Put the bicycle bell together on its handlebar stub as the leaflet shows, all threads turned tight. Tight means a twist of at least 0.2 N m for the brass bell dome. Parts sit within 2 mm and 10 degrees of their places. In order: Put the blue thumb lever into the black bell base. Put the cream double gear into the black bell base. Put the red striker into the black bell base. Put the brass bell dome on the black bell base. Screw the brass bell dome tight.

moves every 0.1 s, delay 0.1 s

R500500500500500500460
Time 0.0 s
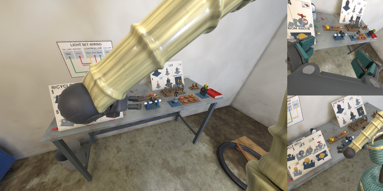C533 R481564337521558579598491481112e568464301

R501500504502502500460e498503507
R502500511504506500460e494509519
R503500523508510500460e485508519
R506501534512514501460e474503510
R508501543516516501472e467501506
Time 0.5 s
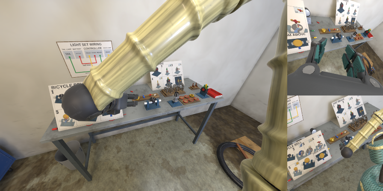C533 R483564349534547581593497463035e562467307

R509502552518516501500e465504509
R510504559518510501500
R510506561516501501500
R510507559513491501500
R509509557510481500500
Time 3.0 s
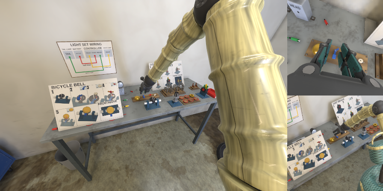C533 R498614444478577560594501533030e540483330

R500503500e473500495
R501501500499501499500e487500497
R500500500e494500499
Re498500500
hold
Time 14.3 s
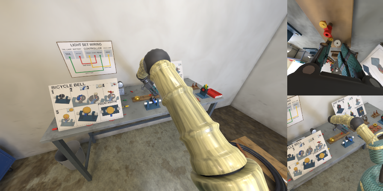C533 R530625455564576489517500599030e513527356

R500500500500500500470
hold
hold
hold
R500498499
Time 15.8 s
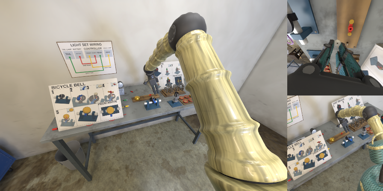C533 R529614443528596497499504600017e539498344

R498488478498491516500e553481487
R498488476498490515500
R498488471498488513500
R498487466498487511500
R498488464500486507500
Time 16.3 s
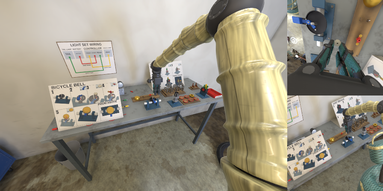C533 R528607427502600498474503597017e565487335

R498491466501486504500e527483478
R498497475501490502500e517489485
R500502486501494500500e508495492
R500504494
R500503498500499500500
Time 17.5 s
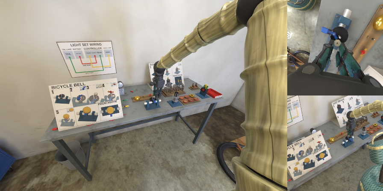C533 R527607417500600500461500592017e572482328

R499503499
R500502499
R500501500
R500502500
hold
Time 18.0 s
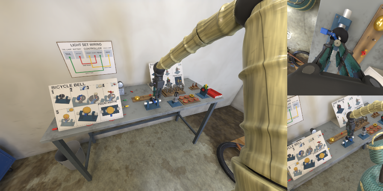C533 R527609417500600500461500592017e572483328

R500502500
R499503500
R499504500
R500504500
hold
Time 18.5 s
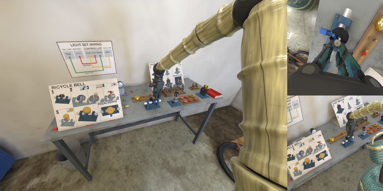C533 R527611417500600500461500592017e572483329

hold
hold
R500500499500500500513
R500499499
hold
R499497500
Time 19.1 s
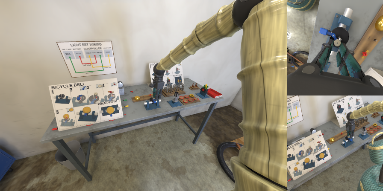C533 R527610417500600500461500592030e572483329

R499490501500500501500
R498482503499500503500
R497480508497501508500
R494483514495501513500
R493492520494501515500e537527518
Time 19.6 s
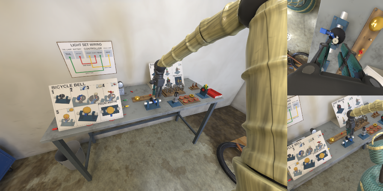C533 R526603420491600497462500592030e580486330

R492500524494501516500
R492505525494502517500
R491508524494502517500
R491510523494501518500
R492511522494501518500
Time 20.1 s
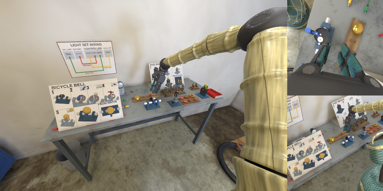C533 R521605433459590485465499594030e594506343

R493512522494502517500
R492513522494502517500
R491514521494502517500
R493514521495502517500
R494513519495501516500e508546517
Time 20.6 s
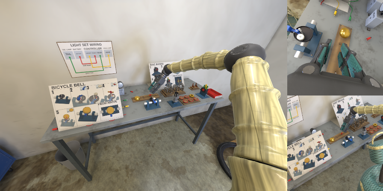C533 R518611444436573478467500595030e600529354

R494512516495501514500
R495509511497501510500
R496505506498501507500
R498502502
R499501501
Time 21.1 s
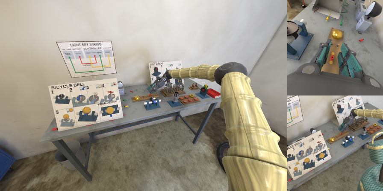C533 R516616451423558474469500595030e600542359

R499501501
hold
hold
hold
R500506499500500501500
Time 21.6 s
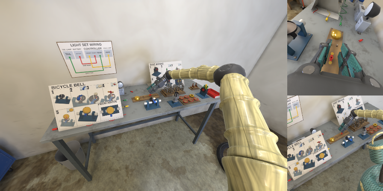C533 R516616451422558475469500595030e600543359

R500513498
R500514499
R500509500
R500505499
R500503499
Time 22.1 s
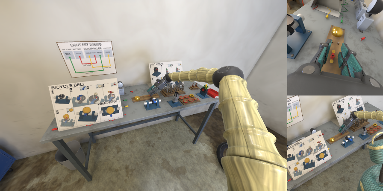C533 R516622451422557475469500595030e601546360

hold
hold
hold
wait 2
R499499499500500500470
hold
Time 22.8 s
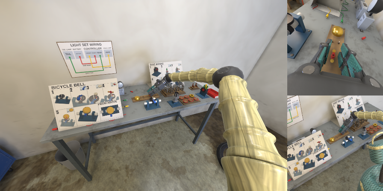C533 R516622451422557475469500595023e601546360

hold
R500500500
hold
hold
R499495499
R499487499
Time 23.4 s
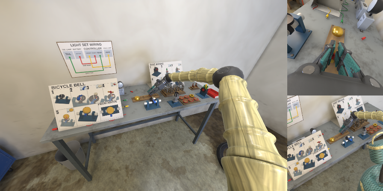C533 R516621451422557475469500595011e601545360

R500478491
R502472478
R503469467
R503470461e530473473
R503473458e531476472
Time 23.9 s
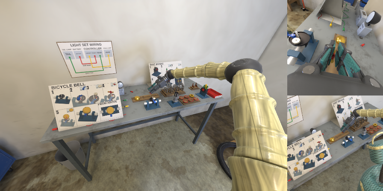C533 R517606436422557475470499595011e611533350

R503475456e529477471
R503477457499500500500e527480472
R502482459e524484474
R502489467e518489480
R501497479e512496488
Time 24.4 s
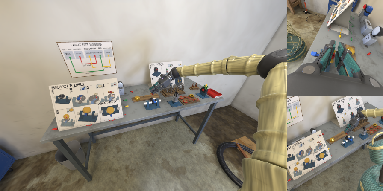C533 R519597416421557476470500595011e626523336

R500501490
R500503496
hold
hold
hold
hold
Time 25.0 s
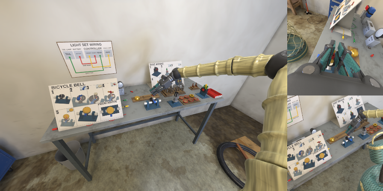C533 R519598414422557475470500595011e627523335

hold
hold
R499500499
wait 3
R499500500
R498501500
R498502501500499499500
R499502500
R499502500
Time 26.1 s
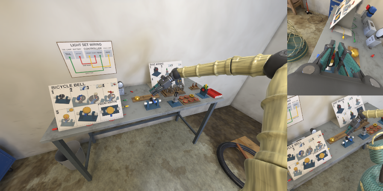C533 R518599414422557474469500595011e626523335

R500502500
R500502500
R500502500
R499503499
R499504499
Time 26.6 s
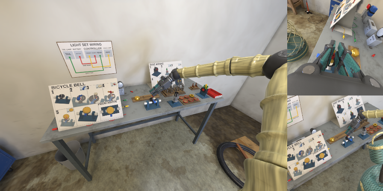C533 R518600414422557474469500595011e626523336

R500506500
R500505500
R499505500
R500505500
R500505500
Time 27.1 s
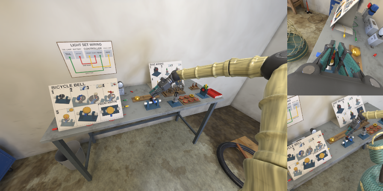C533 R518603414422557474469500595011e626525337

R500505499
R500505499
R500504500
R499503500
R499502500
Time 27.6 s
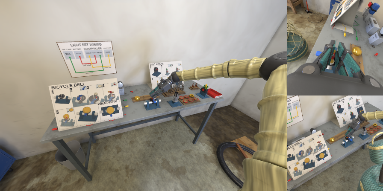C533 R518606414422557474469500595011e626526337

R500501499
hold
R500500500
hold
hold
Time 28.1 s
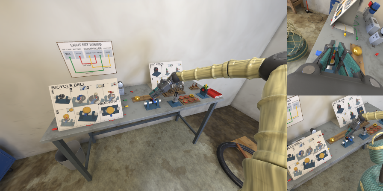C533 R518606414422557474469500595011e626526337

R500499499500500500525
R500498499
R499498500
R498497500
R497490501501500499500
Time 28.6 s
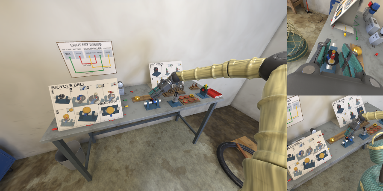C533 R518605414422557474469500595036e626525337

R494484504502500497500
R486485510504498492500
R478491515506496488500e462476512
R473498518507496485500e453475514
R474503519507496484500e448476514
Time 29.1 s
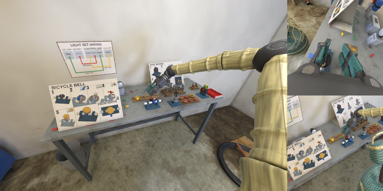C533 R509600421436573477464498593036e611515341

R475506518508496484500e446478513
R475508518508496483500e445480511
R475509518508496483500e443483510
R476511517508496484500
R477514517508496484500
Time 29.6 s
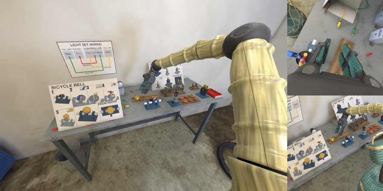C533 R497604430460590483456497590036e581505347

R478515517508496484500
R478517516508496484500
R480518515508495484500
R484520513508496485500
R487521510507497486500
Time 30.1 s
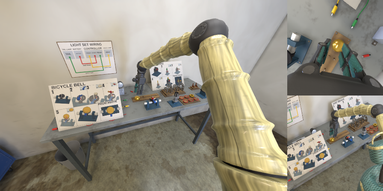C533 R486614439489599494448499585036e551504350

R492516506505497490500
R497510503504498494500
R501505501
R501503500501500498500
hold
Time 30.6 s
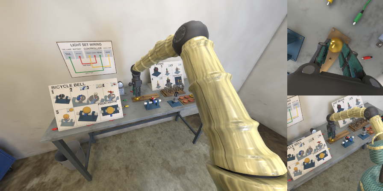C533 R484619441500600500446500584036e540505350

hold
hold
hold
hold
hold
R500510500500500500538e503505504
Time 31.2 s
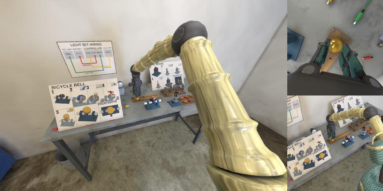C533 R484619441500600500446500584036e540505350

R501519500
R501522501
R500517500
R500510499
R500505500
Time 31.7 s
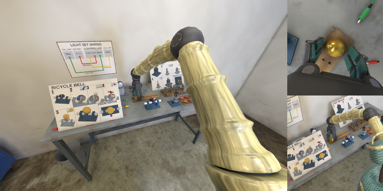C533 R484628441500600500446501584074e539510353

hold
R500500500
hold
hold
R500500500500500500460
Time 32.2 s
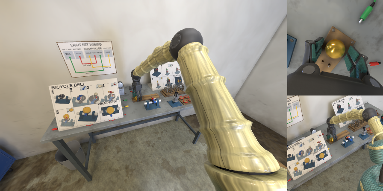C533 R484629441500600500446500584074e539510353

R500500500500500500460
R500500499500500500460
R500500499500500500460
R500498500500500500490
R500491500500500500490
